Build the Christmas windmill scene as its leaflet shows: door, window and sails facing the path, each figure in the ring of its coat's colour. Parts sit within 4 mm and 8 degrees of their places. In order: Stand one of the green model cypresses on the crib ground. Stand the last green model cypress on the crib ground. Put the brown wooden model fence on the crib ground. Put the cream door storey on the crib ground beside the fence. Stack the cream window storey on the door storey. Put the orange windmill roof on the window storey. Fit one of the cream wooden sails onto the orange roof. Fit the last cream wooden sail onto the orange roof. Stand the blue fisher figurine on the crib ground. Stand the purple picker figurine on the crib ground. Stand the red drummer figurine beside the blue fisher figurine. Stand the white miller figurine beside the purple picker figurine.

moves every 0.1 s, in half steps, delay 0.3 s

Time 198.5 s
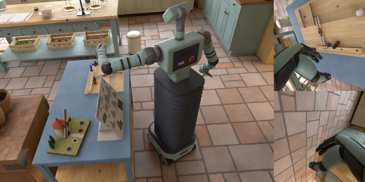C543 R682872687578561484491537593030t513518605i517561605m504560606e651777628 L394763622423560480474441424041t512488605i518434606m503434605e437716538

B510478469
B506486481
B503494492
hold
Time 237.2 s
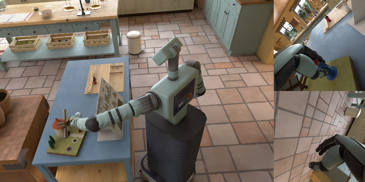C543 R621887627579561510461536584030t513518605i517561605m504560606e609797556 L374809503495597523534523409016t512478605i518450607m503449606e426731430

Lt501511500i500485499m500487500
Lt501509500
Lt501505499
hold
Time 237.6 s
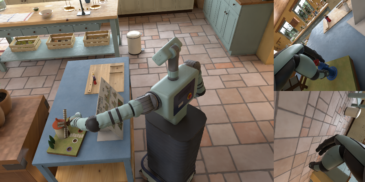C543 R621887627579561510461536584030t513518605i517561605m504560606e609797556 L374809503495597523534523409026t512482605i518443606m503443606e426731430

hold
hold
hold
hold
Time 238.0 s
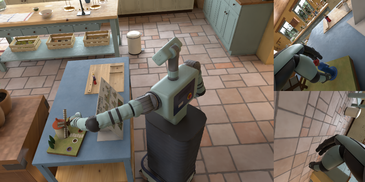C543 R621887627579561510461536584030t513518605i517561605m504560606e609797556 L374809503495597523534523409043t513489604i518433605m503433606e426731430

hold
L502480499
L502460499
L502438499500502500500
L501420494502504499500
L499416486502510499500
L497420480501514502500
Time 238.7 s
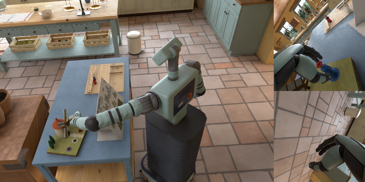C543 R621887627579561510461536584030t513518605i517561605m504560606e609797556 L374804503495597523534523409043t513489604i518433605m503433606e426725429

L496438481501512502500
L498458484
L499478491
L500492497
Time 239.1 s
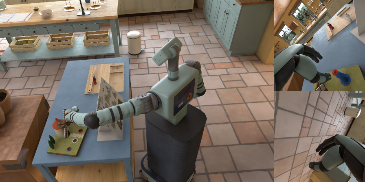C543 R621887627579561510461536584030t513518605i517561605m504560606e609797556 L373786500496597524527524407043t513489604i518433605m503433606e429717425

hold
hold
hold
B503497499
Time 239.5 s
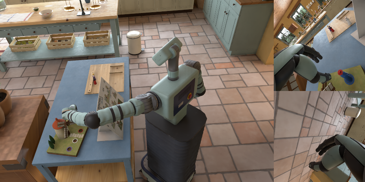C543 R621887627579561510461536584030t513518605i517561605m504560606e609797556 L373783498497597524526524406043t513489604i518433605m503433606e429716425

B508491496
L502496503500500500500 B514485493
L503496510 B520479491
B525473489
B529468487
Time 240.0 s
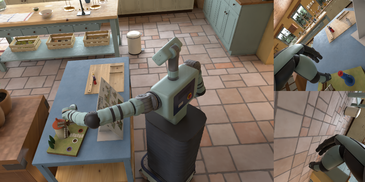C543 R622886628579561510461536585030t513518605i517561605m504560606e609797558 L373783500497597525525525406043t513489604i518433605m503433606e429716428

B533464484
B537459482
B541456481
B543453480
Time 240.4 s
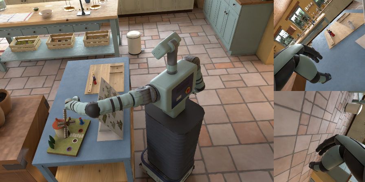C543 R628887645579561507465536586030t513518605i517561605m504560606e613797576 L374783527498597525522524405043t513489604i518433605m503433606e426716455

B545451479
B546450479
B546449479
B545450479
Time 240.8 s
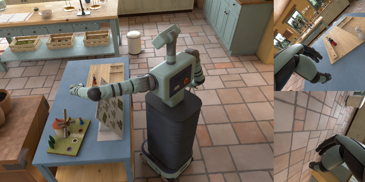C543 R636887663579561503469536588030t513518605i517561605m504560606e617797594 L376783559499597525517525404043t513489604i518433605m503433606e425716481

B544452479
B542454480
B540456482
B537459483
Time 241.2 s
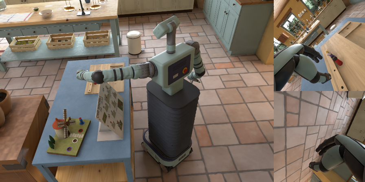C543 R648887688579561497475537590030t513518605i517561605m504560606e624797619 L381783602501597524510524404043t513489604i518433605m503433606e425716519

B533464485
B529469487
B524474489
B519480491
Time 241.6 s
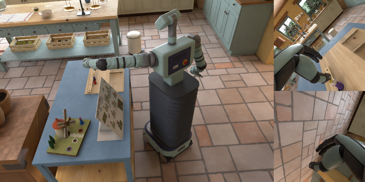C543 R661888710579561492481537591030t513518605i517561605m504560606e634797645 L390783642503597524504524403043t513489604i518433605m503433606e429716559

B513486494
B507492497
hold
hold
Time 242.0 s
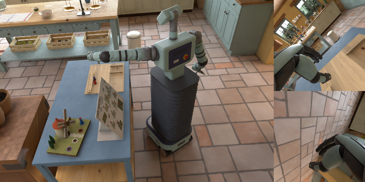C543 R668888721579561490484537592030t513518605i517561605m504560606e637797654 L395783660503597524501524403043t513489604i518433605m503433606e430716573

hold
hold
hold
hold
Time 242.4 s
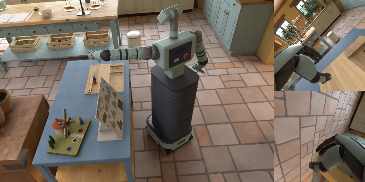C543 R669887722579561489484536592030t513518605i517561605m504560606e638797656 L396783663503597524501524403043t513489604i518433605m503433606e431716576

hold
hold
L495498491500494500500m500499500
L484504485502486501500i500499500
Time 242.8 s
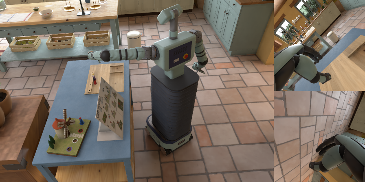C543 R669887722579561489484537592030t513518605i517561605m504560606e638797656 L395783663503597524501524403043t513489604i518433605m503433606e431716577

L476508478503478503500
L473510473503472503500
L473512470503468503500
L477514468503464503500
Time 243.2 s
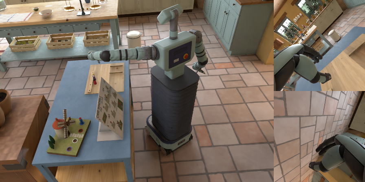C543 R669887722579561490484536592030t513518605i517561605m504560606e638797656 L393784661502597525506525403043t513489604i518433605m503433606e431716576

L478514470503464503500
L481514472503464503500t500501501m500499500
L483514471502464501500
L483516471500466503500t500501500i500499500
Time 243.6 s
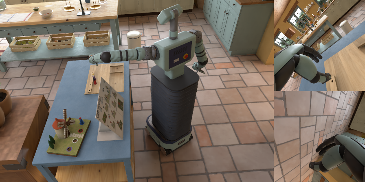C543 R669887722579561490484536592030t513518605i517561605m504560606e638797656 L387787655494596527529527408044t513489604i518432605m503432606e432715571

L485516470500464503500
L486516466499464502500
L490520461499466502500
L493522464499470502500
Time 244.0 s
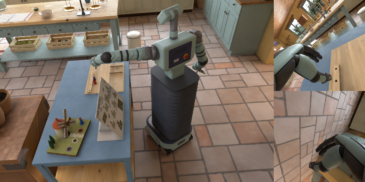C543 R669887722579561490484536592030t513518605i517561605m504560606e638797656 L382791649486596525552529420045t513490605i518432605m503431606e433715569

L495522471499478502500
L501520480499486502500
L502510491499492502500
hold
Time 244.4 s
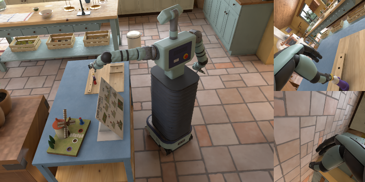C543 R669887722579561490484536592030t513518605i517561605m504560606e638797656 L379796641479596521571529436046t513490604i518431605m503431606e433714568

hold
hold
hold
hold
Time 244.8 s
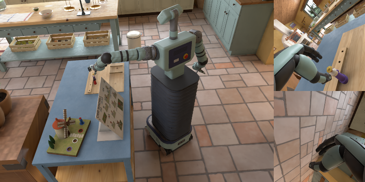C543 R669887722579561490484536592030t513518605i517561605m504560606e638797656 L378800638477596518575530441046t513490604i518431605m503431606e433716568

Le501510493
Le503518484
Le505522478
Le504522483
L501498498e505524481
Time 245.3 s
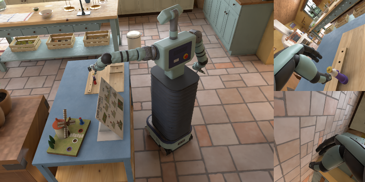C543 R669887722579561489484537592030t513518605i517561605m504560606e638797656 L378800638477596518575529441046t513490604i518431605m503431606e433717568

Le505528481
Le505528478
Le508534481
Le509542479
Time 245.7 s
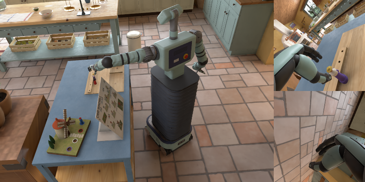C543 R669887722579561489484536592030t513518605i517561605m504560606e638797656 L378800638477596518575529441046t513490604i518431605m503431606e434722564

Le513546474
L502496501e513558480
Le519562477
Le522572482
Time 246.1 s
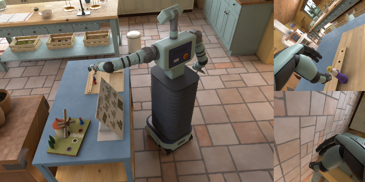C543 R669887722579561490484536592030t513518605i517561605m504560606e638797656 L378800638477596518575529441046t513490604i518431605m503431606e437732558

Le527586489
Le532592495
Le538600507
Le541600520
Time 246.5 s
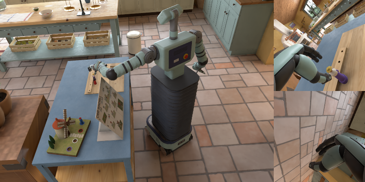C543 R669887722579561490484536592030t513518605i517561605m504560606e638797656 L378800638477596518575529441046t513490604i518431605m503431606e440743554

L500496500e529564518
Le511524509
hold
L503498500500500500500
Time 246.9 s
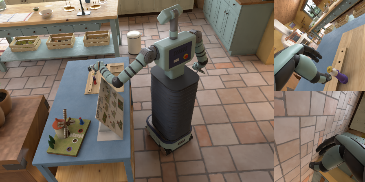C543 R669887722579561490484536592030t513518605i517561605m504560606e638797656 L378800638477596518575529441046t513490604i518431605m503431606e449766556

hold
L502502501
L500516503
L500530503
L502540501
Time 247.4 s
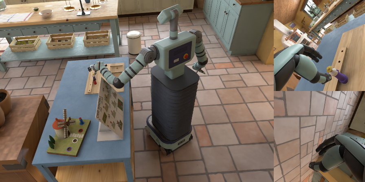C543 R669887722579561490484536592030t513518605i517561605m504560606e638797656 L378800638477596518575529441046t513490604i518431605m503431606e449767556

L503540500
L501530498
L500518500
hold
